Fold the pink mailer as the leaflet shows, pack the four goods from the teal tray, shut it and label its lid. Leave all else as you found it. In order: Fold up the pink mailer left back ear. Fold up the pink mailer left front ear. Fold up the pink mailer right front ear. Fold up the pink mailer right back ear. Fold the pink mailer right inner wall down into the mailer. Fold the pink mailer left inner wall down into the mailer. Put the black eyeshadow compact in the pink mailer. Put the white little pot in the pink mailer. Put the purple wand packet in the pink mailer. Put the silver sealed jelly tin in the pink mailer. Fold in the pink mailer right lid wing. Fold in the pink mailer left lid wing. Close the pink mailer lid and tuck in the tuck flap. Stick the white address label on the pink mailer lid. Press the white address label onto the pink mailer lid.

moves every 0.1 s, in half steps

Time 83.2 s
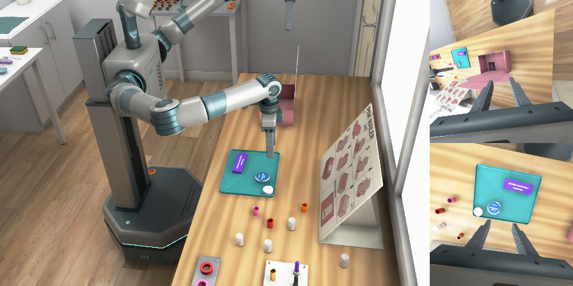C536 R528740562503600500517499599061e445681542 L562692719492588454515547587046e497662788

R461528347
R469570381
R478584421499500503500
R487564457
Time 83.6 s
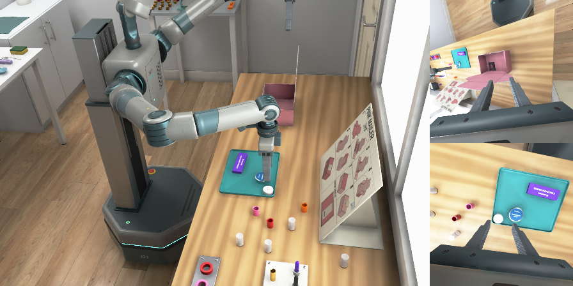C536 R524749543500600501517499599061e438687536 L562692719492588454515547587046e497662788

R494532483
hold
hold
hold
R498498501
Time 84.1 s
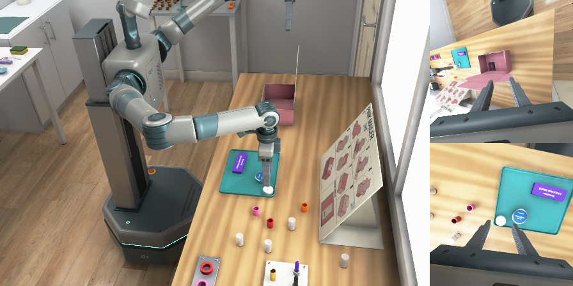C536 R523752542500600500517500599061e438689535 L562692719492588454515547587046e497662788

hold
hold
R498496505
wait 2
R499498503
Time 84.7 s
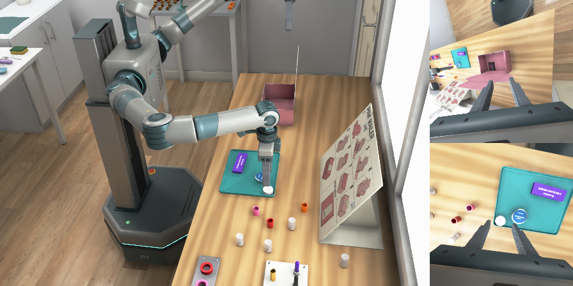C536 R523752542500600500517500599061e438689535 L562692719492588454515547587046e497662788

hold
hold
R497534499500500500494
R496568497e508526498
R495584498500500500493e505528497
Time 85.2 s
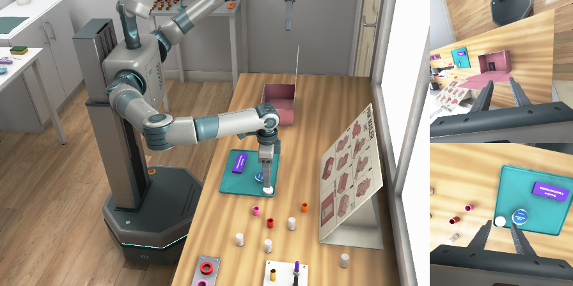C536 R523756542500600500517500599055e438691535 L562692719492588454515547587046e497662788

R495574498e508526498
R496546500
R496522502
hold
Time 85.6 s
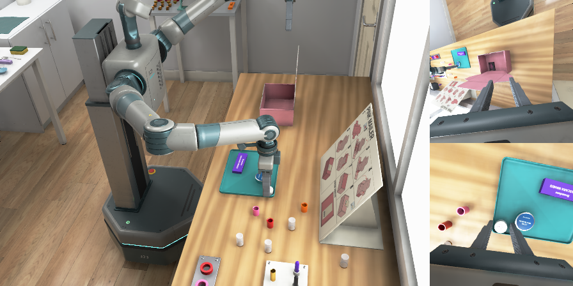C536 R523766542500600500517500599048e438694534 L562692719492588454515547587046e497662788

hold
hold
R498500501500502500494
hold
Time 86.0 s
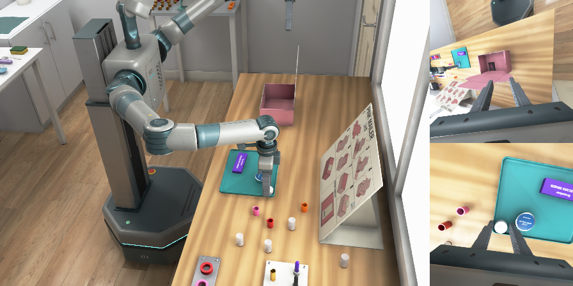C536 R523766542500600500517500598042e438694534 L562692719492588454515547587046e497662788

R498500501500500500494
R498500501500500500494
R498500501500500500494
R496500502500500500494
hold
R496500502500500500494
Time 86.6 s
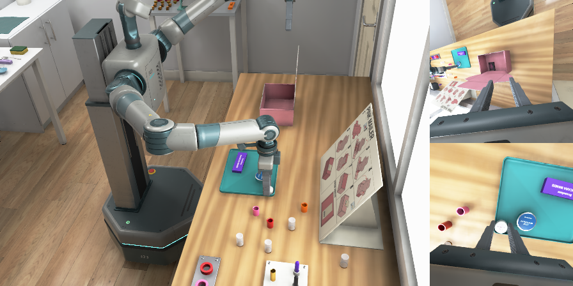C536 R523766542500600499517500598036e438694534 L562692719492588454515547587046e497662788

R498492501
R498448501
R498394505
R501356529
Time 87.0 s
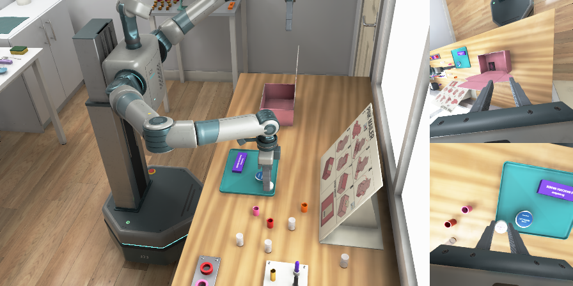C536 R523757542500600500518500598036e437692534 L562692718492588454515547587046e497662788

R502352557
R508384599e532444533
R512424635501500502500e542452539
R514460661e554464544
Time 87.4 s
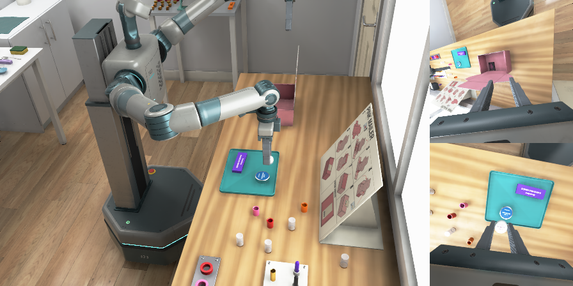C536 R525740557500600499518501598036e440683538 L562692719492588454515547587046e497662788

R515480672e560472548
R515490676e566476554
R515494676
R515496676
